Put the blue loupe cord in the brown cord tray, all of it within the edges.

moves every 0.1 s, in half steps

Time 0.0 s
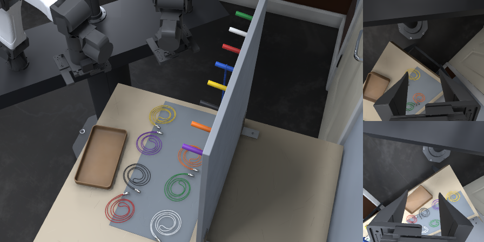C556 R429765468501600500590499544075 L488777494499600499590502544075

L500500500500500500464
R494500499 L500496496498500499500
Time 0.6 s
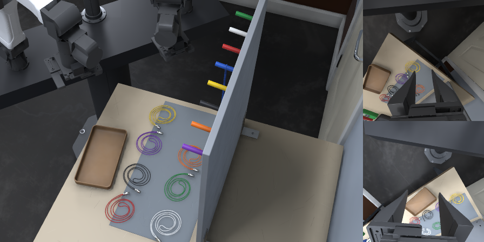C556 R423766465500600500590499544075 L488773489504600492589500545039

R407498469 L503458431473496477500
R399500470 L505458430469494475500
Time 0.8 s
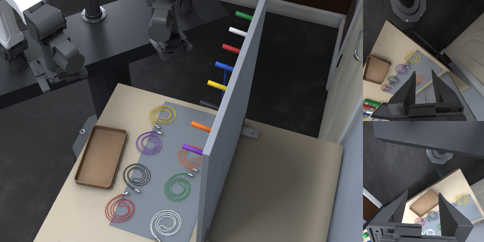C556 R411766461501600500590500544075 L489767481514597480589497546039

R401500471 L507456431469494475500
R403500472 L507454431467494476500
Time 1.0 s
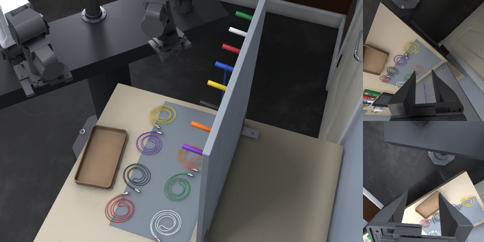C556 R401766458500600500590500544075 L490763474522593470587495549039

R400498468 L506452428467494476500
R398498467 L507452431467494476500
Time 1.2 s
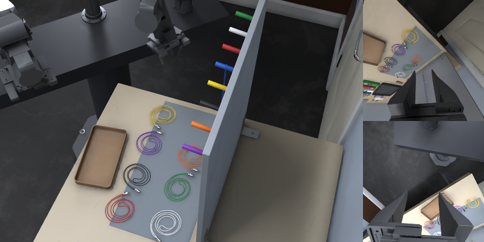C556 R394766455500600500590500544075 L491759470528589463586494550039

R398498469 L509448427465494475500
R410500477 L510448430465494475500
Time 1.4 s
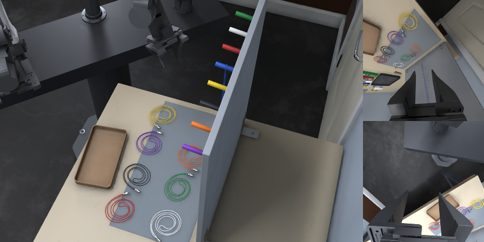C556 R381766451500600500590500544075 L492753462538579452584492554039

R425500482 L512450433465494475500
R447498487 L513452438467496476500
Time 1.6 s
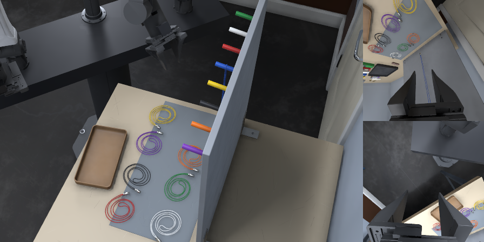C556 R375766449501600500589499545075 L494749457544572446583492556039

R465498491 L511450437467496476500
R482498492 L511450437467496476500
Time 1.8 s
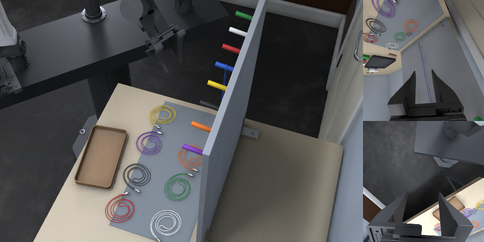C556 R371766448500600500590500544075 L495743450551559438581491559039

L511450441466494474500
L514450445466494474500
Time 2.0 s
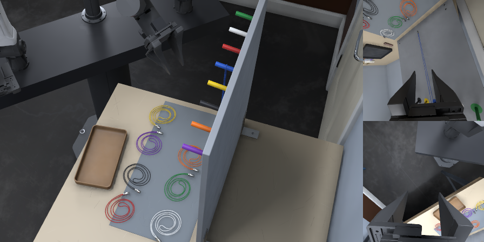C556 R370766448500600500590500544075 L497739446556550434579492561039

L517458448468496474500
L519456454469496475500
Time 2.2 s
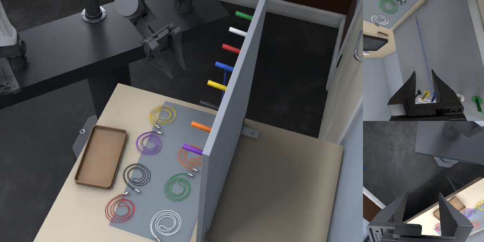C556 R370766448500600500590500544075 L499735439562535430577491563039

L520448461468496474500
L523440464463494475500
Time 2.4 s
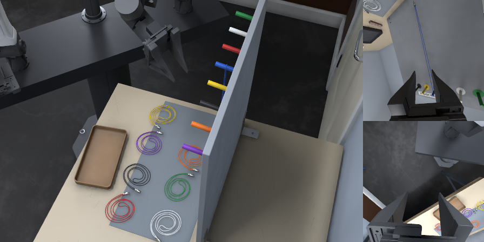C556 R370766448500600500590500544075 L501731435565522428575491565039

L522440466462494476500
L523442469464494477500
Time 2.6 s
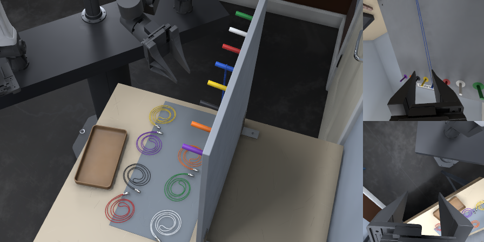C556 R370766448500600500590500544075 L502725431568507427574493567039

L527444470464494477500
L530458467467492476500
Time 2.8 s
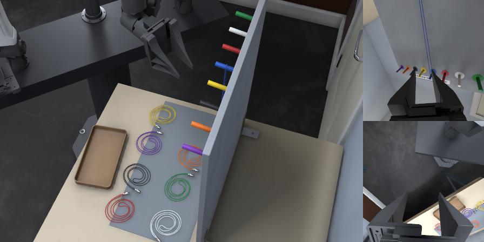C556 R370766448500600500590500544075 L505718428569492428572498569039

L531474466471492476500
L525490469477494479500
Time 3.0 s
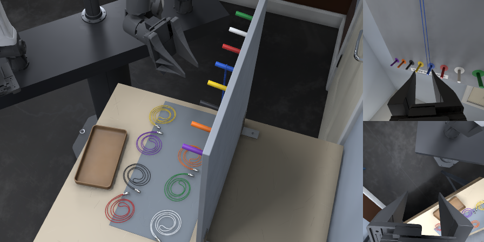C556 R370766448500600500590500544075 L508714426570479432570500571039

L519496473482494481500
L512498477487496485500
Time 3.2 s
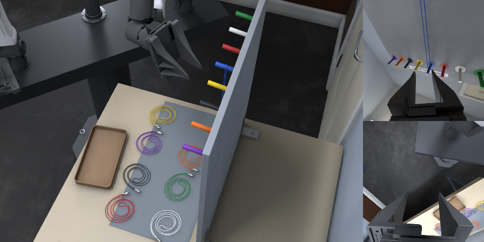C556 R370766448500600500590500544075 L509713424570472434569500572039

L510496483492498490500
L507492490494500495500
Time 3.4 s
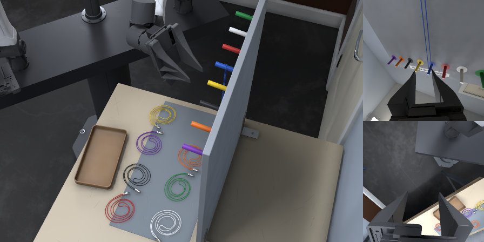C556 R370766448500600500590500544075 L510713423569468435568499573039

L505492494495500498500
hold
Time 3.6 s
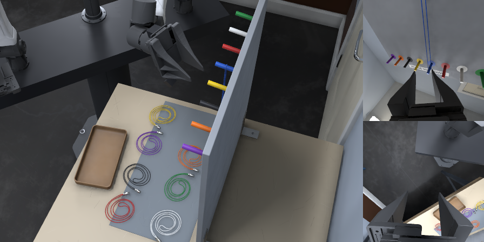C556 R370766448500600500590500544075 L510712423569466436568500573039

hold
hold
L510498492
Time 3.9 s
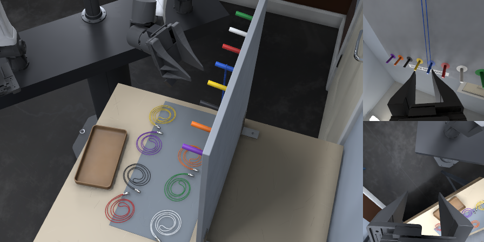C556 R370766448500600500590500544075 L510712423569466436568500573039

L521494487
L537490481
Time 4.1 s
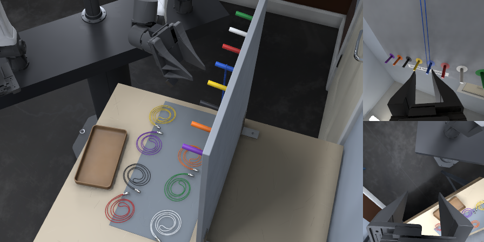C556 R370766448500600500590500544075 L512711423569466436568501573039

L549486474
L555488466
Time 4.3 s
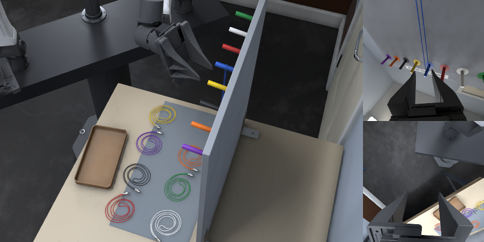C556 R370766448500600500590500544075 L515710421569466436568501573039

L555492461
L548500462
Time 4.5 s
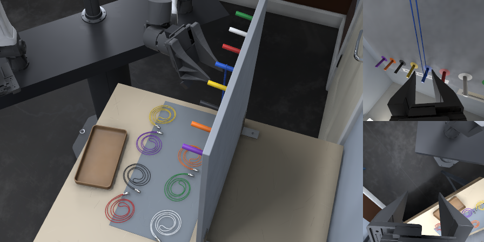C556 R370766448500600500590500544075 L522707418569465437568501573039

L539504467
L527506475
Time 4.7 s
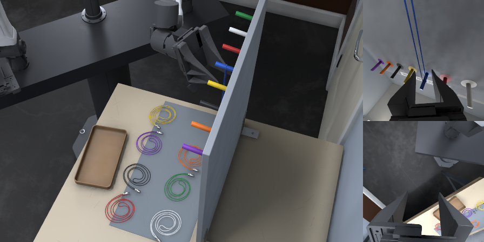C556 R370766448500600500590500544075 L525707416569465436568501573039

L515506481
L508506486
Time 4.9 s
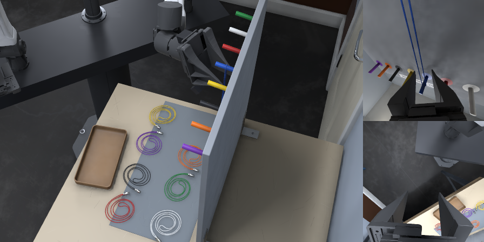C556 R370766448500600500590500544075 L527707414569465436568501573039

hold
hold
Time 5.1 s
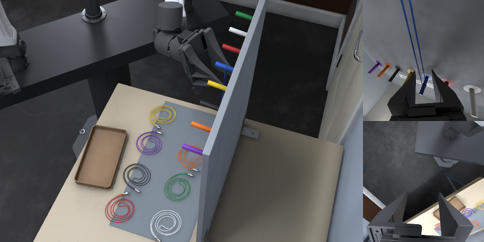C556 R370766448500600500590500544075 L528707414569465437568501573039

hold
L503508493503502499461
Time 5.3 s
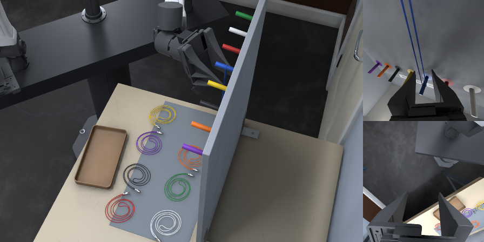C556 R370766448500600500590500544075 L528707414569465436568501573037

hold
hold
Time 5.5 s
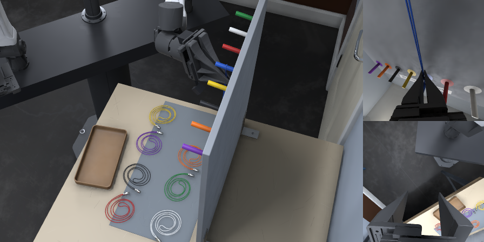C556 R370766448500600500590500544075 L528707414569465436568500573000

L501510494502500501500
L493502497
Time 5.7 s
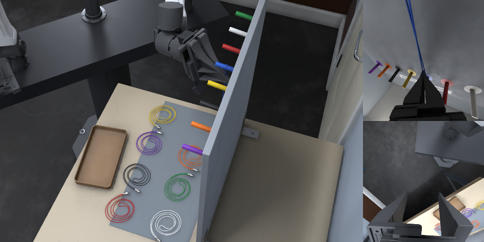C556 R370766448500600500590500544075 L527707413569465436568500573000

L482492501
L468480508502502501500
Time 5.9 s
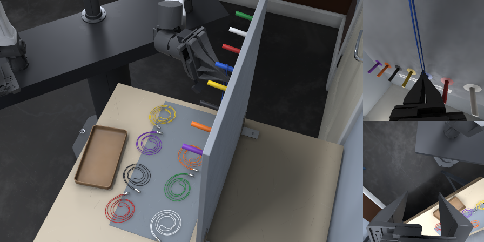C556 R370766448500600500590500544075 L526705414569466436568501573000

L450466513500506500500
L442444518500512500500
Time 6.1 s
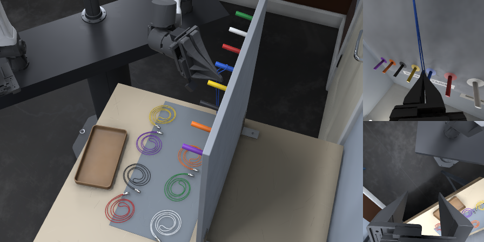C556 R370766448500600500590500544075 L521704414567466434570500572000

L440414521498518499500
L437406524498528499500
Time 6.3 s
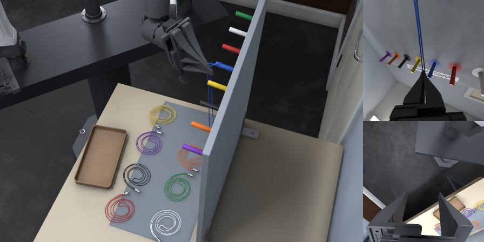C556 R370766448500600500590500544075 L517700415564467431573498569000

L436412526496534500500
L432432533495536502500
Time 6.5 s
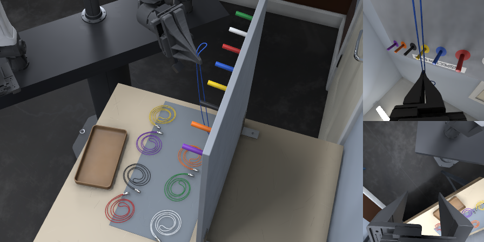C556 R370766448500600500590500544075 L509691417554467423582499558000

L420456536495536502500
L403480540499538502500
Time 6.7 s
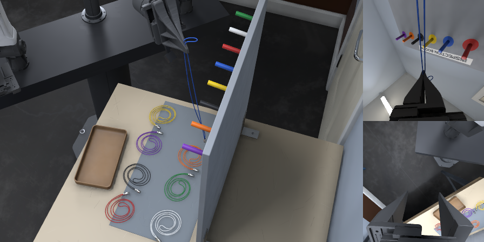C556 R370766448500600500590500544075 L504688419547466419586500550000

L390500540500538500500
L383514540502538501500
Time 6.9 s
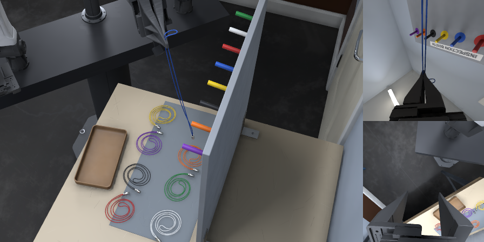C556 R370766448500600500590500544075 L490689423534466412593500536000

L383520540504538502500
L387524541504538502500
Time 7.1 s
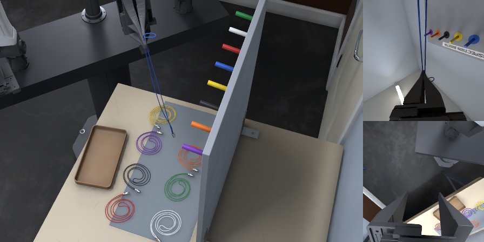C556 R370766448500600500590500544075 L479692426523469408597499524000

L394528545504536502500
L402532543505538502500
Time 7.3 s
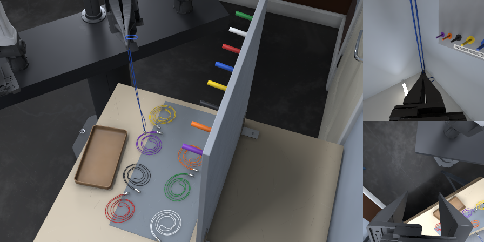C556 R370766448500600500590500544075 L469697429511472405599499512000

L409534542507538503500
L418540540507538503500
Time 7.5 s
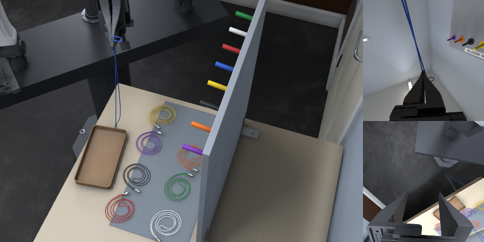C556 R370766448500600500590500544075 L462700432502474404600499503000

L429546536508538501500
L443546529509536500500
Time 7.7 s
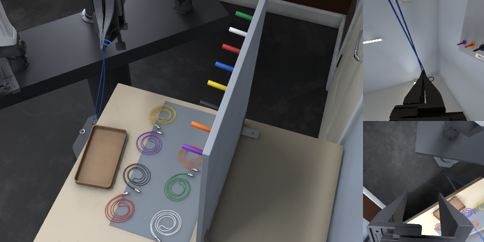C556 R370766448500600500590500544075 L454706435487478403599500487000

L456542524507532499500
L467534520506526501500
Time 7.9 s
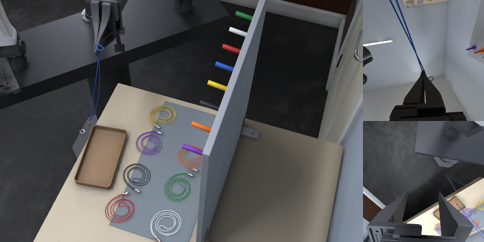C556 R370766448500600500590500544075 L450711437478481404597499477000

L477528516504520500500
L488514512502512501500
